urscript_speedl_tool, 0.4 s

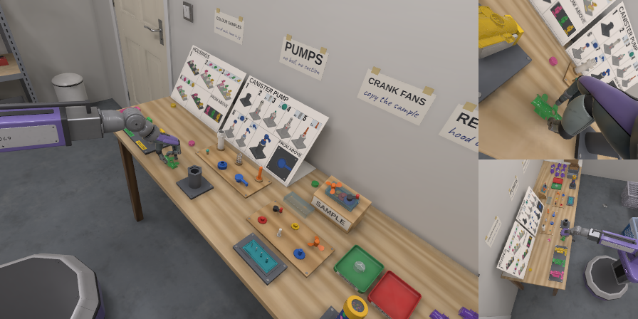R -202 719 860, 13 98 -17, 77 0 63, 13, tips 15 26 122, 15 70 123, 6 37 87, -9 31 78, -18 32 70. Base. Camera 745, 6 63 78, 100 -10 0

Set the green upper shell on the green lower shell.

speedl(in_tool([0.000, -0.001, 0.013, 0.00, 0.00, 0.00]), a=5)
rq_move(220)
set_thumb([0.000, 0.000, 0.000])
set_index([0.000, 0.000, 0.000])
set_middle([0.000, 0.000, 0.000])
set_ring([0.000, 0.000, 0.000])
set_little([0.000, 0.000, 0.000])
set_base([0.000, 0.000, 0.000])
